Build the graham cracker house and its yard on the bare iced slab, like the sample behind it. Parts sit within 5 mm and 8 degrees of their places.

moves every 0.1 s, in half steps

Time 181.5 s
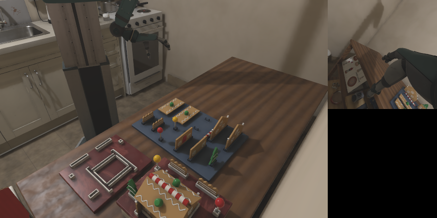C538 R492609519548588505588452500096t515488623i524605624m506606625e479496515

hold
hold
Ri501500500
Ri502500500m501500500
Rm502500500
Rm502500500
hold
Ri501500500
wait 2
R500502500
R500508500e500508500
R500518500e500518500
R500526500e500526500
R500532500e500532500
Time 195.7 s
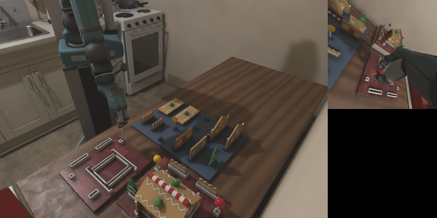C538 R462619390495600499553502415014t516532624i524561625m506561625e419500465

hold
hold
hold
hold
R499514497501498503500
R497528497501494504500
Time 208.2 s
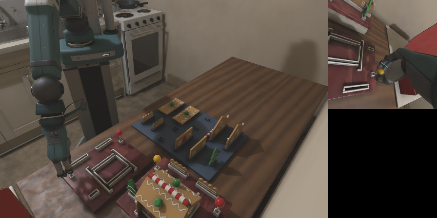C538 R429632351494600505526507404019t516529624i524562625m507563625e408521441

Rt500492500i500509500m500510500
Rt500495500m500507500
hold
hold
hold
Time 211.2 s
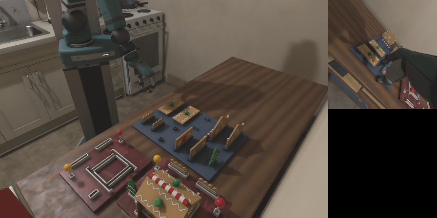C538 R483622452500600497583499444024t515527624i524566625m507566625e424491488

R549500607501472498500
R547500608501472496500
R544500611501472496500
R538500613501470496500
R534500614501470496500
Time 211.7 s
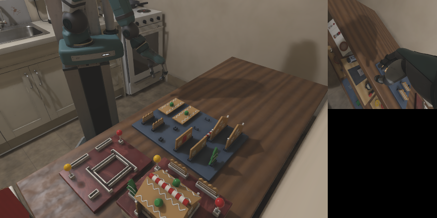C538 R494622480503600497595496469024t515527624i524566625m507566625e428490498

R528500614503470499500
R526500613503472499500
R523500608503472497500
R520500588501478496500
R514500562503486499500
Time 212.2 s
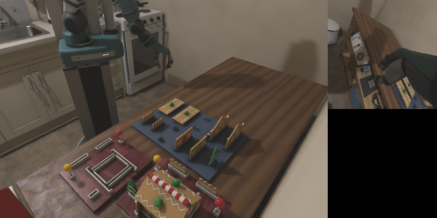C538 R499622504505600499599495491024t515527624i524566625m507566625e430491507

R507500534502492501500
R504500514
hold
hold
hold
hold
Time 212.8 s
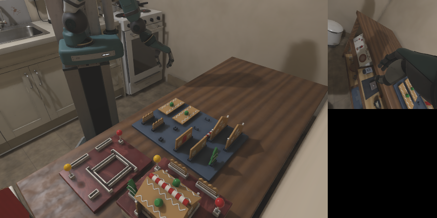C538 R500622509505600500600495494024t515527624i524566625m507566625e431491509

B501500498
B503500492
B507500483
B510500474
B514500466
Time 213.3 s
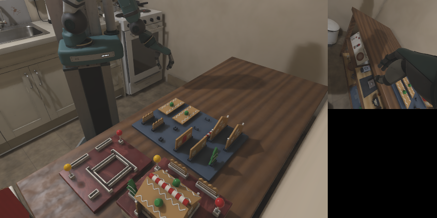C538 R500622501505600499599495490024t515527624i524566625m507566625e431491504

R501500498 B517499458
R499500497 B520499450
R499500497 B522499444
B525499439
B527498433
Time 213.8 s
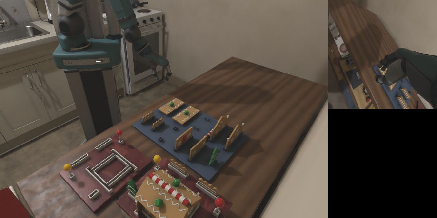C538 R496622469505600498595495470024t515527624i524566625m507566625e429491486

B529498428
R499500497 B531498426
B532498423
B532497420
B532497419
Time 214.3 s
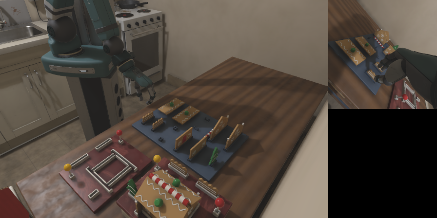C538 R479622423504600497583495444024t515527624i524566625m507566625e420491459

B533497421
B533497423
B531498424
B530498427
B528498430
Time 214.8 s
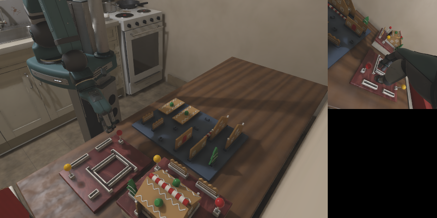C538 R452622387503600496565495424024t515527624i524566625m507566625e403491435

B526498435
B524498441
B522498447
B519499454
B516499462
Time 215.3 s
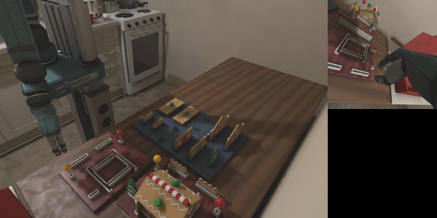C538 R420622361502600496544495410024t515527624i524566625m507566625e386491422

B513499468
B509499476
R502500501 B506499485
B502499493
B494499498
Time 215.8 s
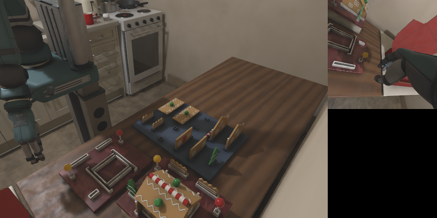C538 R409622355502600495537495407024t515527624i524566625m507566625e380491418

B481499499
B468499497
R502498505 B456500494
B447500493
B442500495
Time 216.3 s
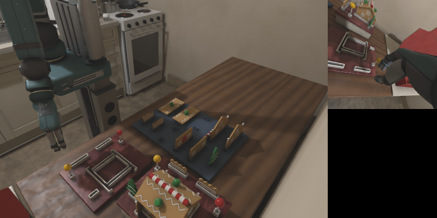C538 R422622369502600495537495407024t515527624i524566625m507566625e393491432

B440500497
B442500497
B447501497
B456501497
B467501499
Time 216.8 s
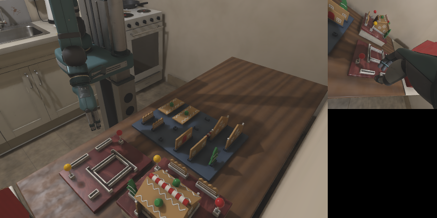C538 R442622391502600495537495407024t515527624i524566625m507566625e414491454

B480501500
hold
hold
hold
hold
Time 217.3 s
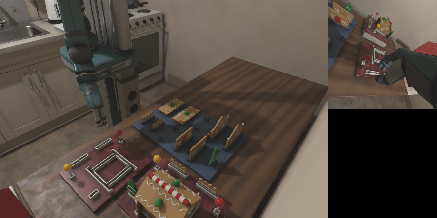C538 R445622394502600495536495407024t515527624i524566625m507566625e417491457

hold
hold
hold
hold
R521500512500494500500 B500500500
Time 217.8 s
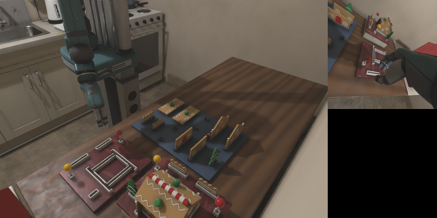C538 R446622395502600495537495407024t515527624i524566625m507566625e417491457

R543502524500486500500
R565502533500480500500
R582504544501476498500
R588504552501474498500
R588504558501474498500
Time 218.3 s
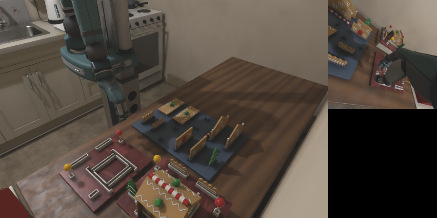C538 R463623404502600496554495416024t515527624i524566625m507566625e424491460

R585502566501472498500
R582504569501472498500
R575514569501474498500
R563524561503478499500
R540532537
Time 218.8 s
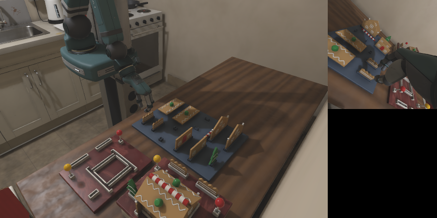C538 R483626421504600497572495431024t515527624i524566625m507566625e433493463

R516536516501496498500
R504524506
hold
hold
hold
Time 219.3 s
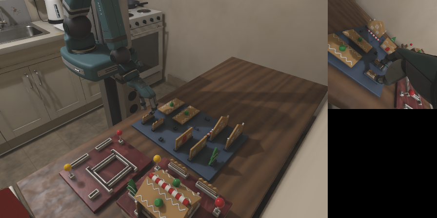C538 R485631423505600497573495432024t515527624i524566625m507566625e438496460

R497516501
R496532501499500502500
R496538499
R498534499
R500518500500500500500
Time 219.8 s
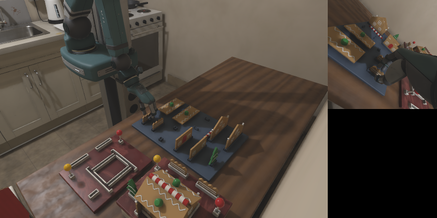C538 R484637423504600497573495432024t515527624i524566625m507566625e443502455

R500506500
hold
Rt500505500i500495500m500495500
hold
Ri500495500m499494500
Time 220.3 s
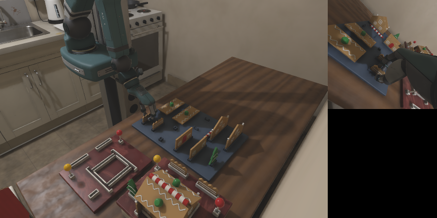C538 R484639423504600497573495432017t515531624i524563625m507563626e444502455

Rt500504500i500495500m499494500
Rt500504500i500495500m500494500
Rt500504500i500495500m500494500
Rt500504500i500495500m500494500
Rt500504500i500495500m500494500
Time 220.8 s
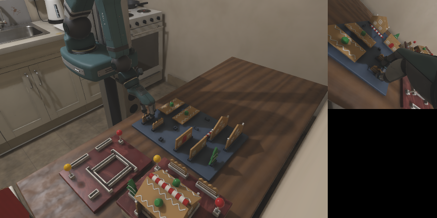C538 R484639423504600497573495432005t515536624i524557626m506555626e444502455

Rt500502500i500494500m500499499
Rt501504499i499498499m500497498
Rt501508497i499497498m499496497
Rt501512495i498496497m499494496
Rt501511496m499494497
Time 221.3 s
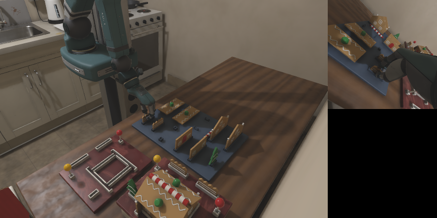C538 R484639423504600497573495432001t515537624i524554625m506554625e444502455

Rt501511496i499495498m500493497
hold
hold
R500484500
R499468502
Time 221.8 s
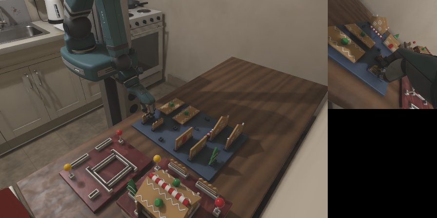C538 R484637423504600497573495432001t515538624i524554625m507553625e443501456

R501456504
R502450505500498500500
R507440515500496500500
R511436523502494501500
R511448523501494503500
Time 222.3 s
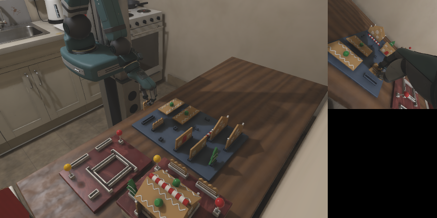C538 R486622427504600497576496435001t515538624i524554625m507553625e432492467

R509464516501494503500
R506482508
hold
hold
hold
B503500500
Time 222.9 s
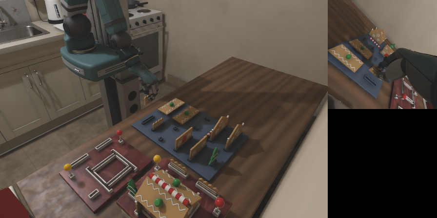C538 R487618428503600498577497436001t515538624i524554625m507553625e429489471

B513500500
B526500500
B539500500
R499500497501500498500 B549500499
R500500500 B556500499
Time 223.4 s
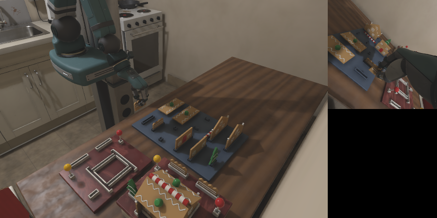C538 R476618416503600498577496436001t515538624i524554625m507553625e418489459

B560500499
B560500500
B557500500
B550500500
B541500500
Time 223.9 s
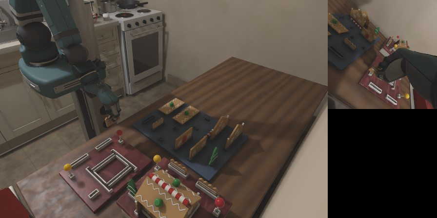C538 R454618393503600498577496436001t515538624i524554625m507553625e396489436

B529500500
B515500500
hold
hold
hold
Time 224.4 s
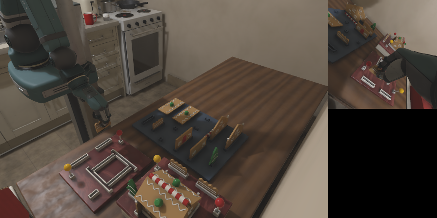C538 R449618388503600498577496436001t515538624i524554625m507553625e391489431

R497498497500500500500
R498498499
hold
hold
hold
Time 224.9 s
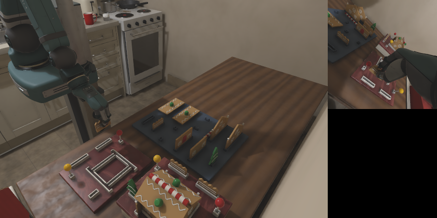C538 R449618388503600498577496436001t515538624i524554625m507553625e390489431

R494514494499498502500
R489532490497498503500
R489550490497498503500
R493560491499498504500
R495552496
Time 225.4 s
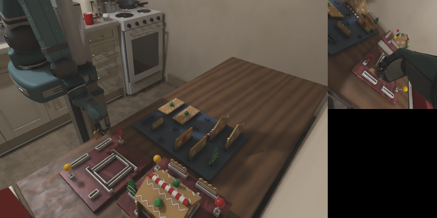C538 R447628386500600496578497438001t515538624i524554625m507553625e398494423

R498538499
R498520499
hold
hold
hold
R499502502
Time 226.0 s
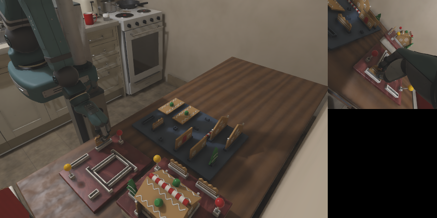C538 R446633385500600496578497437001t515538624i524554625m507553625e402497420

R499504502
R500508500
R500510500
R500510500
R500508500
